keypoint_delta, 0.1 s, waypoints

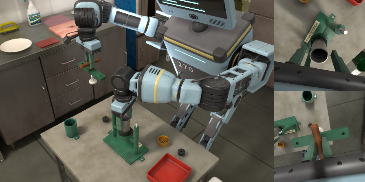R -196 562 943, 0 100 1, -68 -1 73, 16. L -46 711 748, 0 100 0, -45 0 -89, 66. Base. Camera 857, 0 60 80, 100 0 0

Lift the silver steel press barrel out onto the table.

R500499500490501511510501489 L500500500518500536482499465 B501500500
